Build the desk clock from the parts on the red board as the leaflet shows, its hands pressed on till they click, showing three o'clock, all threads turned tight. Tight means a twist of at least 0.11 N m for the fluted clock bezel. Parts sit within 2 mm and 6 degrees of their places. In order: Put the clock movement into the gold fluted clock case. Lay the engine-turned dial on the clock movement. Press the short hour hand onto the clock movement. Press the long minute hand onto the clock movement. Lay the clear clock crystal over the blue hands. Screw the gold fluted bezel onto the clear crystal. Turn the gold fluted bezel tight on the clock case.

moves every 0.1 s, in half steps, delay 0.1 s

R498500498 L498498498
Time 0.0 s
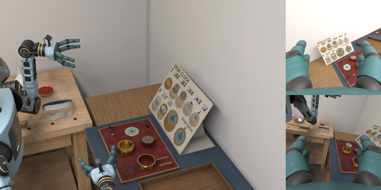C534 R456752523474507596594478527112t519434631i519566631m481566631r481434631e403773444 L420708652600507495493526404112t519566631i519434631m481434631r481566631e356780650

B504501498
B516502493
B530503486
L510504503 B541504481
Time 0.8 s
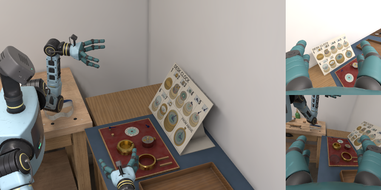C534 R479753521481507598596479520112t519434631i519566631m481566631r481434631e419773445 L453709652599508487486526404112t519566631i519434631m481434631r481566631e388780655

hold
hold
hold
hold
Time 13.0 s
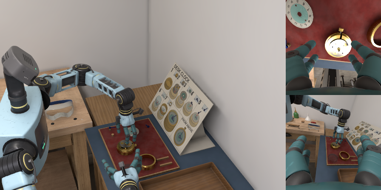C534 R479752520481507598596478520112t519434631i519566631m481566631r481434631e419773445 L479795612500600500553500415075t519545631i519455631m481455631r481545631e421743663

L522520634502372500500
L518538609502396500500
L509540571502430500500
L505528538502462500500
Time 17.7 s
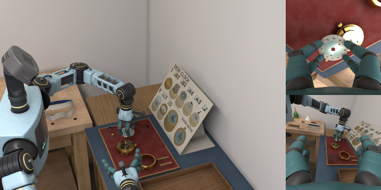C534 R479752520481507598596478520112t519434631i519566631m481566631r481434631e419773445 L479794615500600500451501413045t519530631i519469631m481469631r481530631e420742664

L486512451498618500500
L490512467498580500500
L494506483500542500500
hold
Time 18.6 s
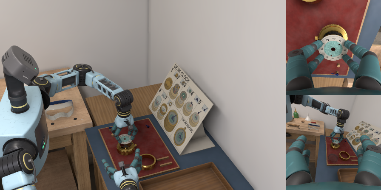C534 R479752520481507598596478520112t519434631i519566631m481566631r481434631e419773445 L477796607500600500408500461045t519530631i519469631m481469631r481530631e423743662

L502500488
L504502487498502500500
L503504492
L499508496
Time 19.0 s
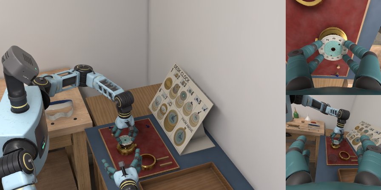C534 R479752520481507598596478520112t519434631i519566631m481566631r481434631e419773445 L477796605500600500408500461045t519530631i519469631m481469631r481530631e424744661

L498510498
L498512500
L498512500
L498512500
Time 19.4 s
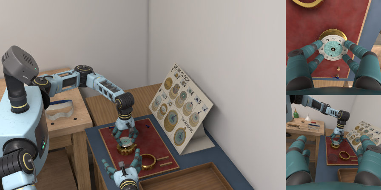C534 R479752520481507598596478520112t519434631i519566631m481566631r481434631e419773445 L478799605500600499408500462045t519530631i519469631m481469631r481530631e425745661

L498512500
L496512501
hold
hold
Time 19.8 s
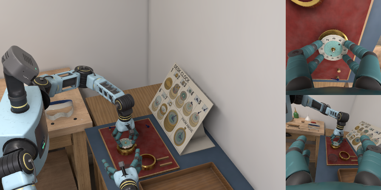C534 R479752520481507598596478520112t519434631i519566631m481566631r481434631e419773445 L478801605500600499408500462045t519530631i519469631m481469631r481530631e424745661

hold
Lt500494500i500509499m500510499r500491499
Lt500505502i500498502m500499502r500502502
Lt500518503i500484503m500482503r500519503
L498502500t500530501i500468500m500472501r500529501
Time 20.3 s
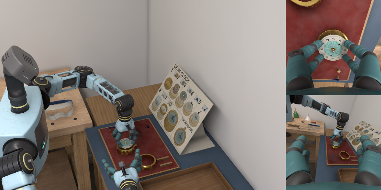C534 R479752520481507598596478520112t519434631i519566631m481566631r481434631e419773445 L477801605500600500408500462045t519530631i519469631m481469631r481530631e424745661

Lt500530499m500468499r500532499
Li500480498
Lt500510498i500488498m500487498r500513498
hold
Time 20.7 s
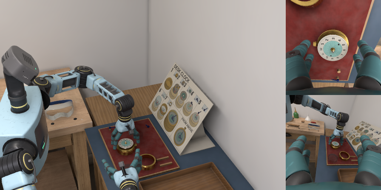C534 R479752520481507598596478520112t519434631i519566631m481566631r481434631e419773445 L478801605500600499408500462108t519564632i519439632m481438632r481562632e424745661

Lm500497499r500503499
L503482508502498500500t500488499i500511499m500511499r500489499
L509456521502496500500i500512500
L525446549500490500500m500511499r500490499
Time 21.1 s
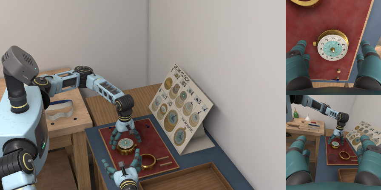C534 R479752520481507598596478520112t519434631i519566631m481566631r481434631e419773445 L478800605500600500408500461105t519560632i519439632m481439632r481561632e424744661

L539462584500482500500t500489500i500510500m500511500r500490500
L555484610500476500500t500487496i500511500m500512498r500489500
L561500627500474500500t500487493i500511497m500513493r500488496
L564506631502474498500t500485485i500510491m500513487r500489491
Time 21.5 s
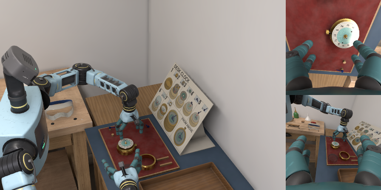C534 R479752520482507598596478520112t519434631i519566631m481566631r481434631e419773445 L485794619499600500412499452076t519544629i519452632m481453630r481548631e422742663

L564506631502472498500t500485484i500514485m500516483r500485484
L561514627502474498500t499488487i500515483m500514486r500485484
L559526623502474498500t500491491i500513486m500511489r500488486
L548544603502478498500t500492495i500509490m500509493r500491490
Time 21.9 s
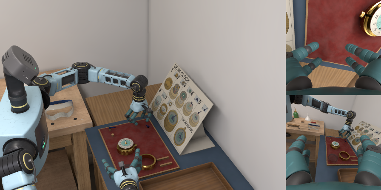C534 R479752520482507598596478520112t519434631i519566631m481566631r481434631e419773445 L496796640499600499421499439043t519527612i519468617m481471614r481531616e423742663

L531560569t500491498i500508494m500508496r500492495
L515558534504492497500t500495499i500509497m500509498r500490497
L506538513t500495500i500509498m500506499r500491499
L500518502i500505500m500505500r500495500
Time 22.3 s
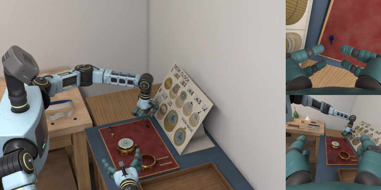C534 R479752520482507598596478520112t519434631i519566631m481566631r481434631e419773445 L502805652499600499426499433024t519519609i519478609m481480609r481521609e426744660

Lt500499500i500501499m500501499r500499499
Lt500498499i500503498m500504498r500497498
Lt500499499i500502499m500501499r500498499
L498502498t500498499i500504499m500504499r500496499
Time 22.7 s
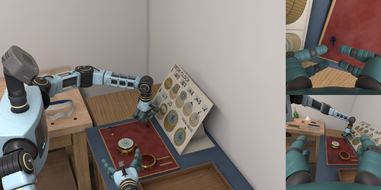C534 R479752520481507598596478520112t519434631i519566631m481566631r481434631e419773445 L502806652500600500426500432017t519516608i519483608m481484608r481516608e426744660

L498522498t500497499i500505498m500504498r500495498
L498544498t500500501i500500501m500499501r500500501
L498554500m500498502
L498548500
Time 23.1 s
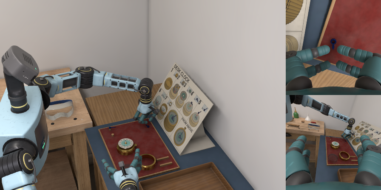C534 R479752520481507598596478520112t519434631i519566631m481566631r481434631e419773445 L502812652500600500426500432014t519515608i519485608m481485608r481514608e426746659

L498528500
L498514498
hold
hold
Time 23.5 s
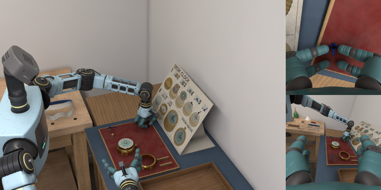C534 R479752520481507598596478520112t519434631i519566631m481566631r481434631e419773445 L502816652500600500426500432015t519516609i519484609m481484609r481515609e426748658

hold
Lt500495500i500505500m500505500r500495500
hold
Lt500495500m500505500
Lt500497500i500505500m500505500r500495500
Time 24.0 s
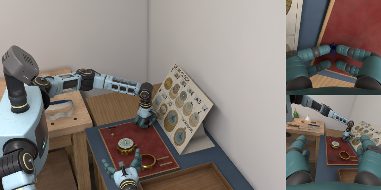C534 R479752520481507598596478520112t519434631i519566631m481566631r481434631e419773445 L502816652500600500426500432007t519511609i519488609m481489609r481511609e426748658

Lt500501500i500499500m500505500r500495500
L498502500m500505500
Lm500505500r500495500
Lt500498499i500503499m500501499r500499499
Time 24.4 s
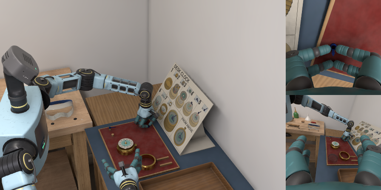C534 R479752520481507598596478520112t519434631i519566631m481566631r481434631e419773445 L502816652500600500426500432008t519512609i519487609m481493610r481507609e426748658

L496502499t500496499i500505498m500502497r500498498
Lr500498497
L498504498t500497499
Li500504498
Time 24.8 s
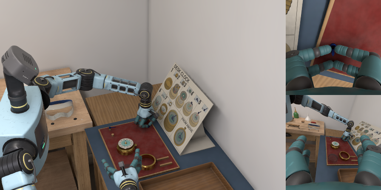C534 R478752520481507598596478520112t519434631i519566631m481566631r481434631e419773445 L502816652501600500426500432005t519510608i519489608m481494608r481506608e426748658

L498504500
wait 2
L498494500
L498488500
L498478500
L497466496500498500500
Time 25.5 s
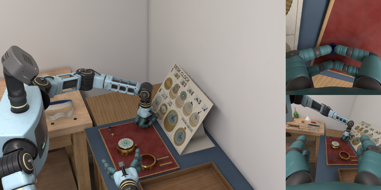C534 R479752520481507598596478520112t519434631i519566631m481566631r481434631e419773445 L502815652500600500426500432004t519510609i519489608m481494608r481506608e426747659

L492434485500482500500
L486408472500460502500
L478414453500426502500
L469442433500398502500
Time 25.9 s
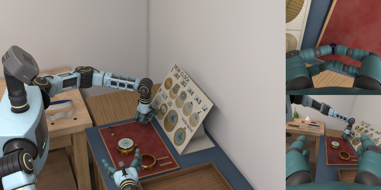C534 R479752520481507598596478520112t519434631i519566631m481566631r481434631e419773445 L501804649500600500436500423004t519510609i519489608m481494608r481506608e424744661

L463472420500378502500
L462488414500368500500
L460496412500366500500
L460498412498366500500
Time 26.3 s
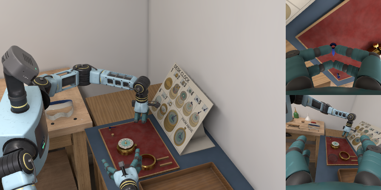C534 R479752520481507598596478520112t519434631i519566631m481566631r481434631e419773445 L496799637500600501499501400004t519510609i519489608m481494608r481506608e423744662

L458498413498366500500
L460498414498366502500
L460500414498366502500
L460500412500366502500
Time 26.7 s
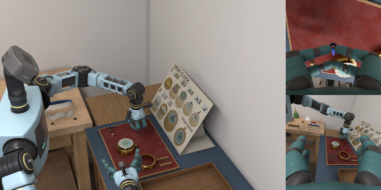C534 R479752520481507598596478520112t519434631i519566631m481566631r481434631e419773445 L489799622501600500570500428004t519510609i519489608m481494608r481506608e423747661

L460500412500366502500
L460500414500368502500
L464508422500378500500
L469516433500394500500
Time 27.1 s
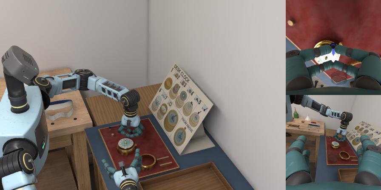C534 R479752520481507598596478520112t519434631i519566631m481566631r481434631e419773445 L482799608500600501600500497004t519510609i519489608m481494608r481506608e425750658

L478514456498430500500
L487508478498464500500
hold
hold
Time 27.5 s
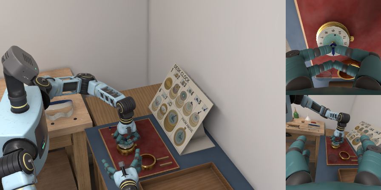C534 R479752520481507598596478520112t519434631i519566631m481566631r481434631e419773445 L479801601500600500593500536004t519510609i519489608m481494608r481506608e426753656

hold
hold
L500500500500504502500
L500500498500510502500
L502504498500512500500
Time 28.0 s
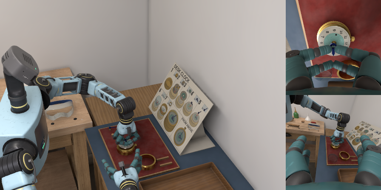C534 R479752520481507598596478520112t519434631i519566631m481566631r481434631e419773445 L479801601500600500594500535004t519510609i519489608m481494608r481506608e426753656

L500508498
L498510500
L498512500
L498512500
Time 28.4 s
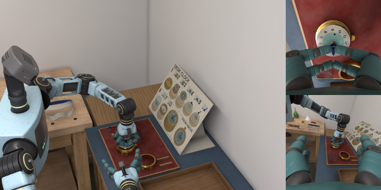C534 R479752520481507598596478520112t519434631i519566631m481566631r481434631e419773445 L480803600500600500595500531004t519510609i519489608m481494608r481506608e427753656

L498514500
L498510500
hold
L498502500
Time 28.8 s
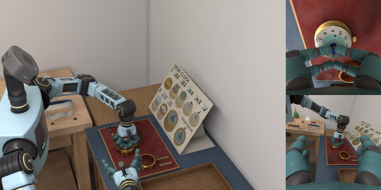C534 R479752520481507598596478520112t519434631i519566631m481566631r481434631e419773445 L480805600500600500595500531004t519510609i519489608m481494608r481506608e426754656

hold
hold
L498508500
L498516500
